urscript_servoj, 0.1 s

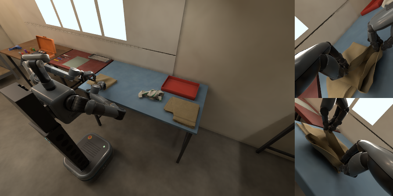R joints 36 43 -69 128 -8 -65 70, 483 46 47, 36 18 -91, 82 41 40, 0, tips 16 38 123, 24 55 126, 6 53 126, -13 47 121. L joints 82 99 -110 140 6 -30 90, 504 175 92, 27 -10 -96, -88 38 -29, 0, tips 14 -36 123, 24 -50 125, 6 -52 125, -13 -47 121. Torso joints 558. Base. Camera -220 -906 965, 62 35 -70, 50 -87 1
servoj([0.6284, 0.7435, -1.2125, 2.2376, -0.1356, -1.1384, 1.2249]) # right
rq_move(255) # right
set_thumb([0.016, 0.038, 0.123]) # right
set_index([0.024, 0.055, 0.126]) # right
set_middle([0.006, 0.053, 0.126]) # right
set_ring([-0.013, 0.047, 0.121]) # right
servoj([1.4233, 1.7278, -1.9122, 2.4474, 0.0961, -0.5193, 1.5791]) # left
rq_move(255) # left
set_thumb([0.014, -0.036, 0.123]) # left
set_index([0.024, -0.050, 0.125]) # left
set_middle([0.006, -0.052, 0.125]) # left
set_ring([-0.013, -0.047, 0.121]) # left
set_torso([0.558])
set_base([0.000, 0.000, 0.0000])

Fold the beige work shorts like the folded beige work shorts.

servoj([0.6280, 0.7435, -1.2126, 2.2380, -0.1365, -1.1393, 1.2254]) # right
set_thumb([0.021, 0.067, 0.109]) # right
set_index([0.022, 0.035, 0.116]) # right
set_middle([0.006, 0.039, 0.119]) # right
set_ring([-0.012, 0.047, 0.121]) # right
servoj([1.3063, 1.7429, -1.8952, 2.4570, -0.1323, -0.5665, 1.7543]) # left
set_thumb([0.020, -0.065, 0.110]) # left
set_index([0.022, -0.032, 0.116]) # left
set_middle([0.006, -0.043, 0.120]) # left
set_ring([-0.013, -0.048, 0.121]) # left
set_base([0.000, 0.000, -0.0005])
